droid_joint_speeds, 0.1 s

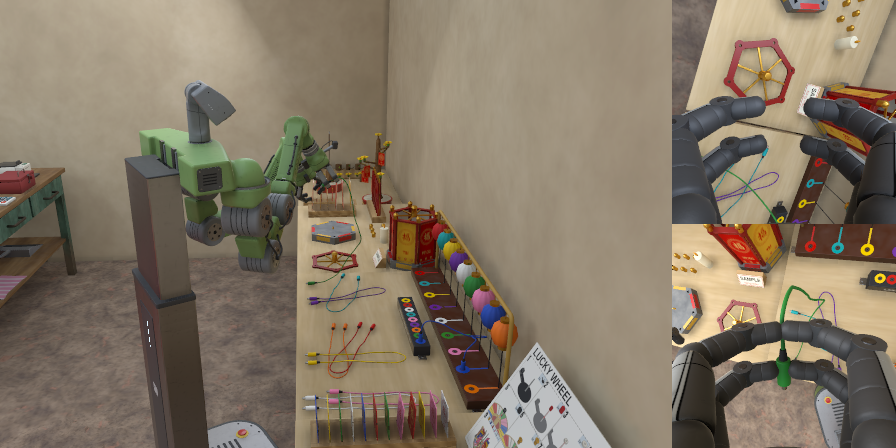R joints -44 27 86 27 100 145 -99, 541 118 421, 55 3 -83, -25 -95 -20, 0, tips 18 -7 131, 18 5 132, -18 11 129, -18 -12 129. L joints 17 4 74 62 126 139 -75, 597 358 298, 49 16 -86, 87 -11 48, 28, tips 18 22 131, 18 -22 131, -18 -22 131, -18 22 131. Torso joints 648. Base. Camera -511 -1654 1019, 48 80 -34, 86 -52 0

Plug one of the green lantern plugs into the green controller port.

[0.00, 0.61, -0.15, -0.29, -0.14, 0.02, -0.07, 1.00, 0.000, 0.000, 0.000, 0.000, 0.000, 0.000, 0.000, 0.000, 0.000, 0.000, 0.000, 0.000, 0.00, 0.00, 0.00, 0.00, 0.00, 0.00, 0.00, 0.77, 0.000, 0.000, 0.000, 0.000, 0.000, 0.000, 0.000, 0.000, 0.000, 0.000, 0.000, 0.000, 0.000, 0.000, 0.000, 0.00]
